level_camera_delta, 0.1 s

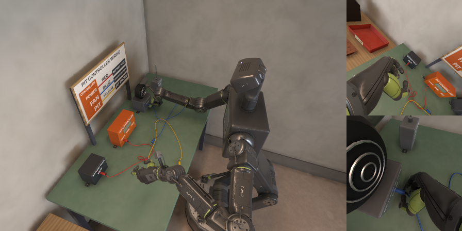R -160 1116 1225, -53 84 -11, 36 34 87, 6, tips 16 31 106, 18 62 109, 6 43 70, -10 42 60, -22 40 55. L -142 883 569, -32 48 82, 84 -26 47, 12, tips 17 -28 106, 17 -66 108, 6 -44 74, -10 -40 66, -22 -39 59. Base. Camera 1963, 1 70 71, 100 -1 0

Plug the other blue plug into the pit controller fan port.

R502500499502500504501t500500500i499500499m500501503r500498504l501498502 L500500500t500500501i500500500m500500500r500500500l500500500 B500500500
